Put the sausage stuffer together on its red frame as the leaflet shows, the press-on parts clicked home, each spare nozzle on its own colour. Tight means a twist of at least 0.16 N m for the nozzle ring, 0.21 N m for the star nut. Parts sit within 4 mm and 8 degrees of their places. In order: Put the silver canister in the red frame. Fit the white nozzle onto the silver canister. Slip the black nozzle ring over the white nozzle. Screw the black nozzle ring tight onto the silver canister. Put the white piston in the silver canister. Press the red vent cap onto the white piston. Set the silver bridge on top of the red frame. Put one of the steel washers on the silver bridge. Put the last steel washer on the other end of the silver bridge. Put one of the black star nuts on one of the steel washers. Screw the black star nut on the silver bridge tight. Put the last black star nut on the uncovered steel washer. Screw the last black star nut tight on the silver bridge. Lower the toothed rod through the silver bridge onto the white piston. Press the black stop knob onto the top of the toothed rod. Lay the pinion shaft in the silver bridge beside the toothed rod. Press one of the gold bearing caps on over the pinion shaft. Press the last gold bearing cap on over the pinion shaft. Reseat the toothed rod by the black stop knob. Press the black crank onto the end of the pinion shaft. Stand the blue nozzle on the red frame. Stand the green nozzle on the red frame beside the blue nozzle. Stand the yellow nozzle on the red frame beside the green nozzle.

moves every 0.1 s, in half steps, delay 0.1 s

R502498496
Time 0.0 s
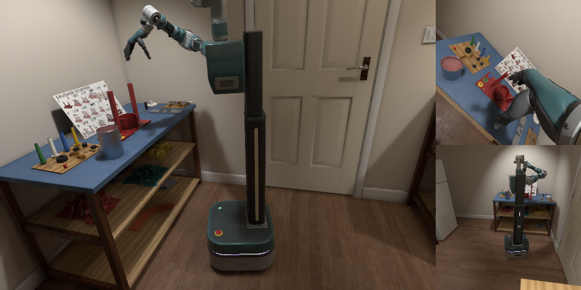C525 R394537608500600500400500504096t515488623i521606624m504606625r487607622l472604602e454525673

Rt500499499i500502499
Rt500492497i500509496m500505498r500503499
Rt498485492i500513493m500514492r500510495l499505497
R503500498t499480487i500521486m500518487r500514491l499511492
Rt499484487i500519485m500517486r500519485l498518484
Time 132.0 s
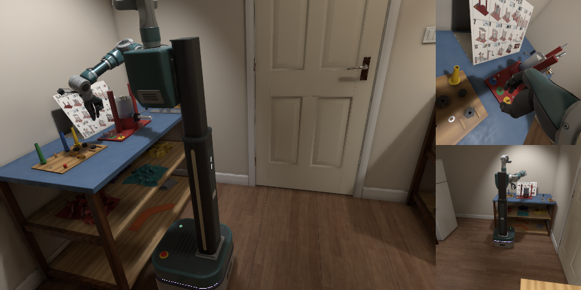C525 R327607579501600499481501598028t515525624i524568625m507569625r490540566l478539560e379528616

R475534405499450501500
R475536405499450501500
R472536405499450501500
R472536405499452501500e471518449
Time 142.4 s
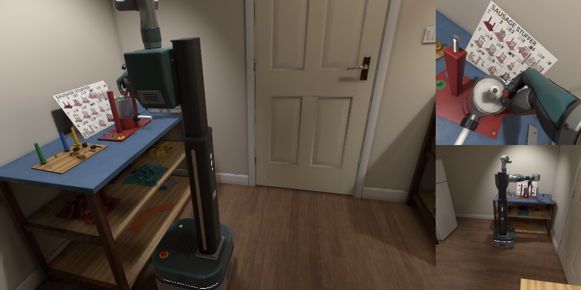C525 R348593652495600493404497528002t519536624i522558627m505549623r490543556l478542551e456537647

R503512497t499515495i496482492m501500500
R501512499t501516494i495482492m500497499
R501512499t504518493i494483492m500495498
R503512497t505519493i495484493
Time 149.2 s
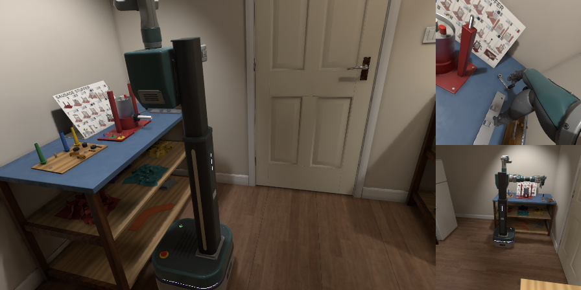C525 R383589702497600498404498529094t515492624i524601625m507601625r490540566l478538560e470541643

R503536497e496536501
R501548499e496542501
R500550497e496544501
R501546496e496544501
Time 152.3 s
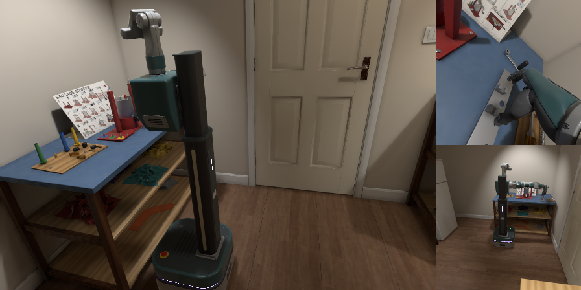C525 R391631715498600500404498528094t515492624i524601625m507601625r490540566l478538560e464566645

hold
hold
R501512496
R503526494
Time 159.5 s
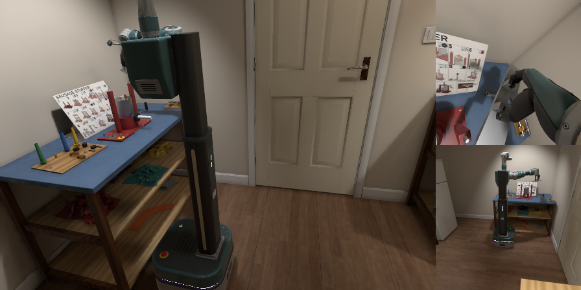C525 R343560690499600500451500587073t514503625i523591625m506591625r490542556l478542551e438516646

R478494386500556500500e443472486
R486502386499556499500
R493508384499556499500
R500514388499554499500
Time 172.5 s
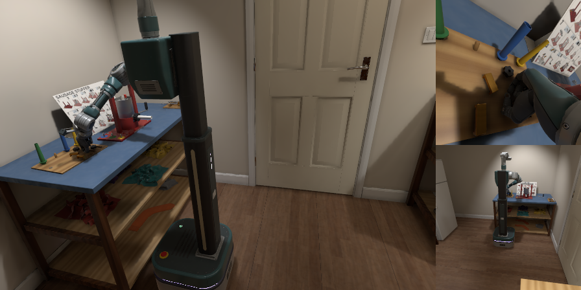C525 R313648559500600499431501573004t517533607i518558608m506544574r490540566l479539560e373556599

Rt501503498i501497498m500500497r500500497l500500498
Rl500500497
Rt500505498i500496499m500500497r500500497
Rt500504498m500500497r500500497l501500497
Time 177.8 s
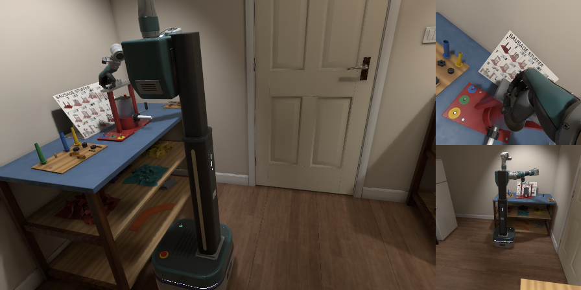C525 R338578621499600500404499528005t518532607i519559608m506544567r490541560l478540554e439519646

Rt500497500m500499505l501499504
Rt500499499i499504499m500500505r500500502
R500494497t500500499i500502499r500500502l501499503
R500476497t500499499i500502499m500500502r500500502l500500502
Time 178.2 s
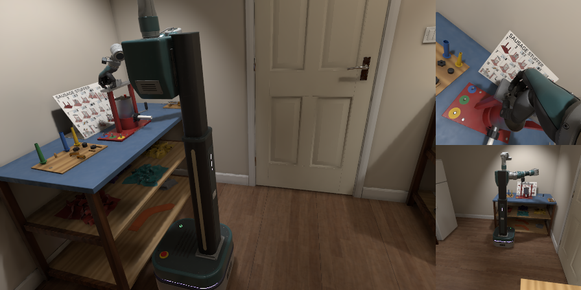C525 R338578621499600500404499528012t518528607i518566608m506543572r490541562l479539557e439519646

R500460494i500502500r500500502
R496462484501498501500r500500502l500500501
R487480468
R477504449500494500500r500499501
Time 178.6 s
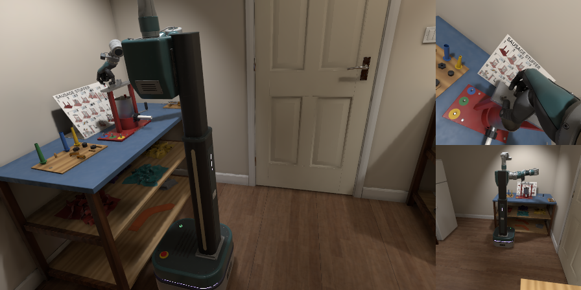C525 R338572620499600500404499527014t518527606i518568607m506543574r490541565l478539559e439517646

R468526432500492500500e445486491
R464544423500492500500e432488486
R461552417500492500500e421496481
R463558415500492500500e416506477
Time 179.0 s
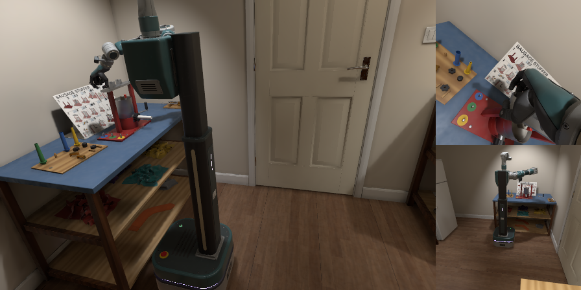C525 R331576607499600500403499522014t518527606i518568608m506543574r490540566l479539559e427514644

R460558415499492501500e415514472
R461558417499492501500e415520467
R461558417500494500500e418522464
R463558415501494501500e419530460
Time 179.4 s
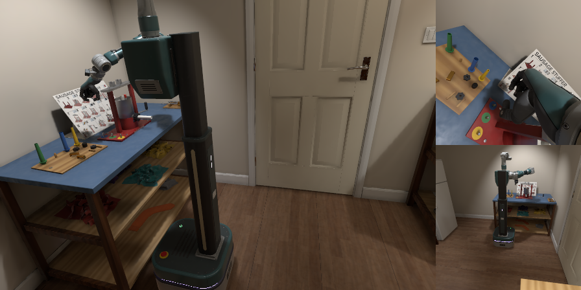C525 R323589590499600499401499517014t518527606i518568608m506543574r490540566l479539559e408516638

R461558417500492503500e423534455
R463558418499492501500e427534451
R463558418499494501500e432538447
R461558417500494500500e432540438
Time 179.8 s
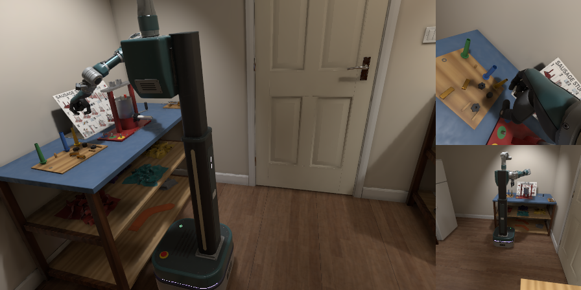C525 R314602572500600499401500512014t518527606i518568608m506543574r490540566l479539559e391523628

R461560417501492501500e436544437
R461558417500492503500
R461558417499492501500
R461558417500492500500e454546427
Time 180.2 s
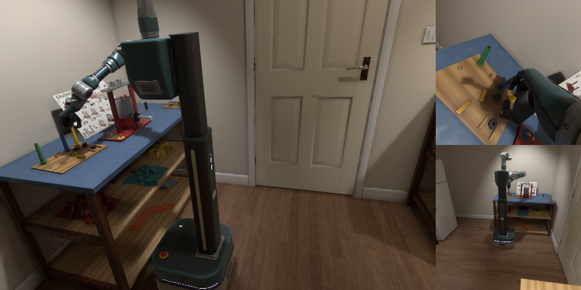C525 R306615555499600499400500506014t518527606i518568608m506543574r490540566l479539559e378532614

R463558418501492501500e458544423
R463558418500492503500e463550415
R463558418499492501500e470552414
R463554421499492501500e475550411
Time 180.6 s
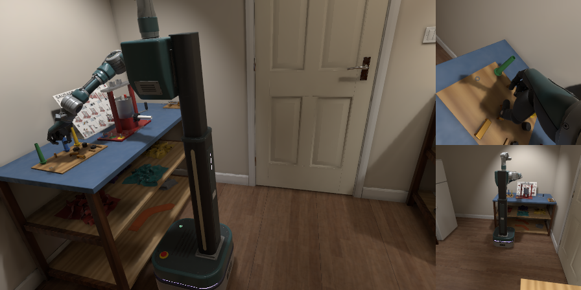C525 R297627538500600499400500501014t518527606i518568608m506543574r490540566l479539559e368542598

R467550428501492501500e484550417
R473536442501494501500e494548432
R481526456500496503500e501546450
R491514477e504530476
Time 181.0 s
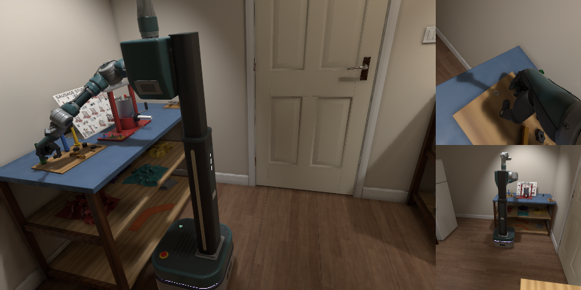C525 R290638523500600499400500495014t518527606i518568608m506543574r490540566l479539559e365552581

hold
R501498501500500500500
R501498501
hold
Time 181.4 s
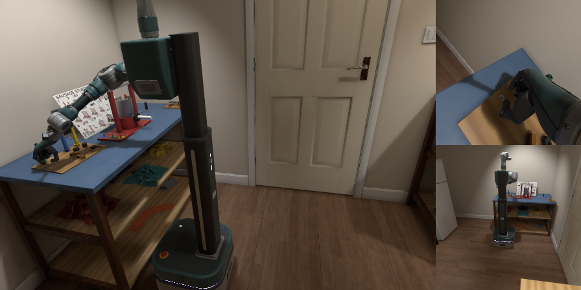C525 R289640520499600498400499494014t518527606i518568608m506543574r490540566l479539559e365555578

R501502499
R501510499
R503518500e507522496
R503526500e513538493
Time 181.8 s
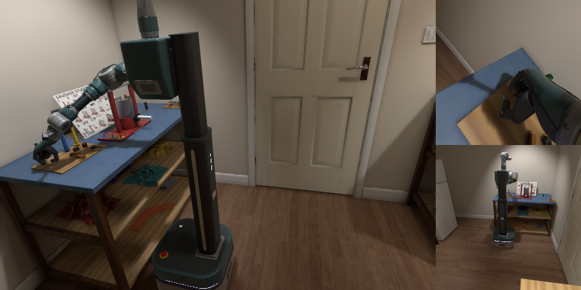C525 R289641520500600498400499494014t518527606i518568608m506543574r490540566l479539559e365556577

R501528501e515540493
R503524500500498500500e513534493
R503516500e508524494
R503510500
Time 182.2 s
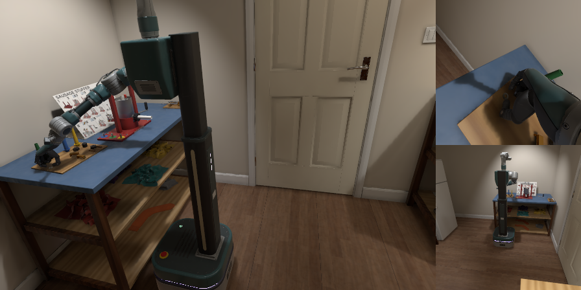C525 R289646520500600498400500494014t518527606i518568608m506543574r490540566l479539559e368563576

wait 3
Ri499500500
hold
R501500499
R501502499
hold
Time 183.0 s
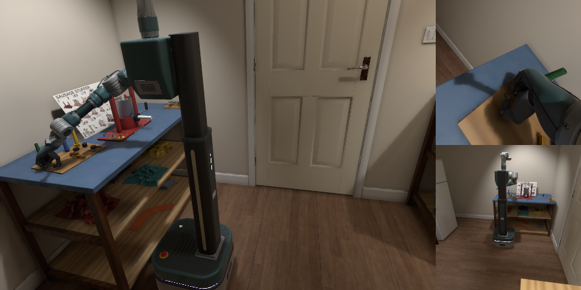C525 R288647520500600498400499494014t518527606i517568607m506543574r490540566l479539559e369565576

Ri500500501
Rt500505500i501496501
hold
Ri500495500
Ri500495500
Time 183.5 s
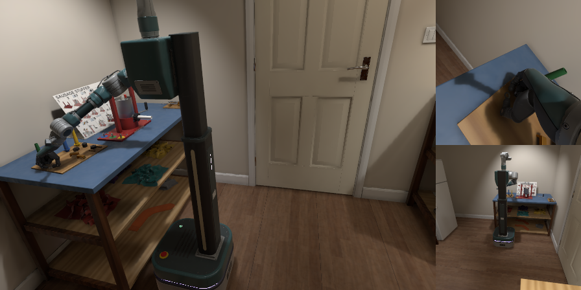C525 R288647520499600498400499494008t518531606i518564607m506543574r490540566l479539559e369565576

Rt500501500
Rt500501500i501496500
Rt500503500i501496500
Rt500503500i501496501
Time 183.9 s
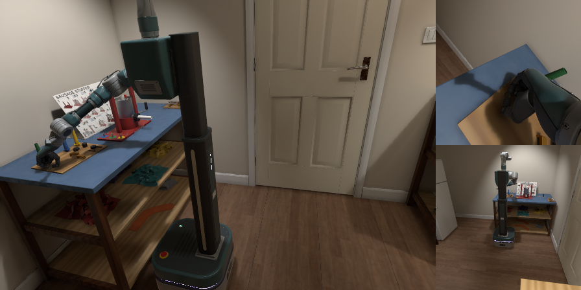C525 R288647520500600498400499494004t518532606i519559607m506543574r490540566l479539559e369565576

Ri500498501
Rt500501499i500499499r500500499
Rt500503498i500497498m500500497r500500497l501500497
hold
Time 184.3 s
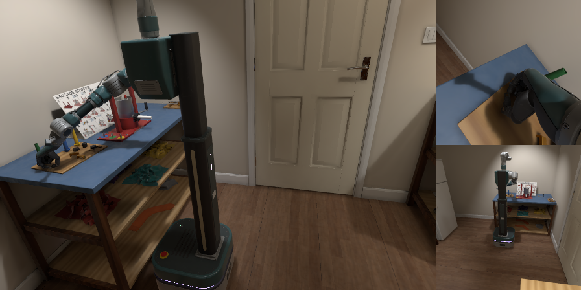C525 R288647520500600498400499494003t518533607i519559608m506543574r490540565l479539559e369565576

Rt500504498i500496498m500500497r500500497
R503500500m500500497r500500497l501500497
Rm500500497
Rm500500497r500500497
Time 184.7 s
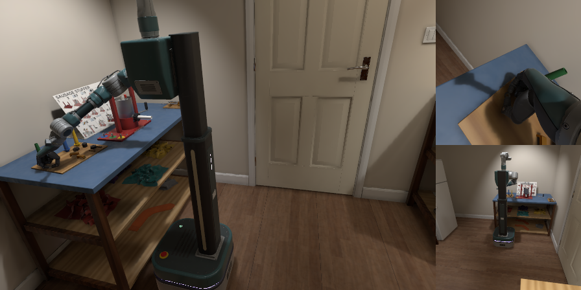C525 R289647520500600498400500493003t517533606i518559607m506544569r490540561l479539555e369565576

Rm500500497l500501498
R504488501
R504466504m500501498r500501498e502494521
R509444520500502500500e505490544
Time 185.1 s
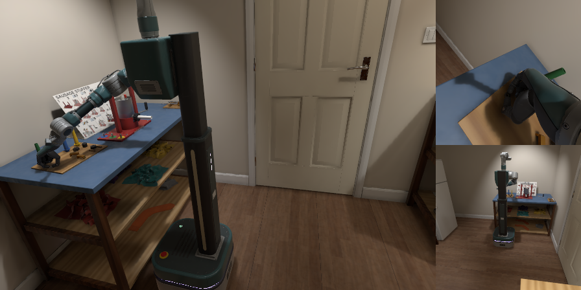C525 R289646521500600498400500494003t517533606i518559607m507544566r490540559l479540553e369565577

R520436542500504500500m500501499r500501499l500501499
R527434566500506500500
R533434580500506500500
R537434585500506500500r499502499e528456595
